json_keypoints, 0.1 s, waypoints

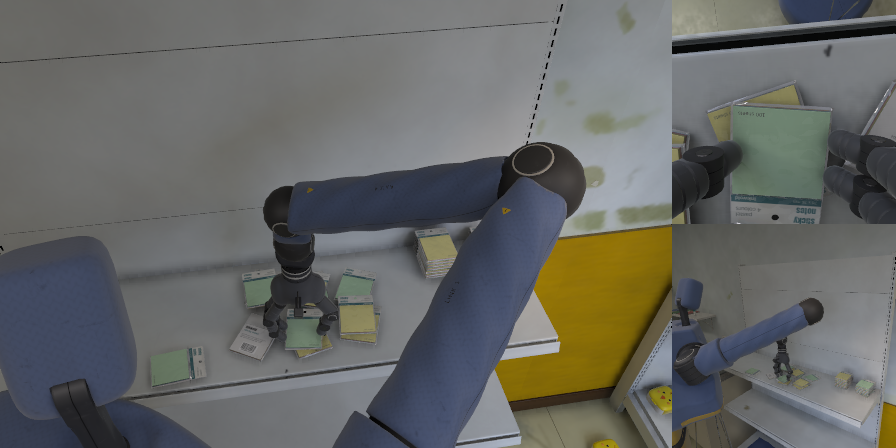R 587 24 38, 0 -1 -100, -36 93 -1, 63, tips 0 -43 176, 15 42 178, -15 42 178. Base. Camera -138 -337 1082, 69 27 -67, 35 -94 -1
{"arm": {"points": [587.1, 25.2, 158.1, 602.1, -14.7, 38.6, 572.3, 62.7, 37.8], "thumb": [0.0, -43.3, 176.5], "index": [15.2, 42.2, 177.8], "middle": [-15.2, 42.0, 178.1]}, "base": [0.0, 0.0, 0.000]}

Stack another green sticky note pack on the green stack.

{"arm": {"points": [587.1, 24.5, 156.7, 598.0, -3.7, 36.9, 576.6, 51.0, 36.5], "thumb": [0.0, -31.3, 176.5], "index": [15.2, 30.2, 177.8], "middle": [-15.2, 30.0, 178.1]}, "base": [0.0, -0.1, -0.001]}
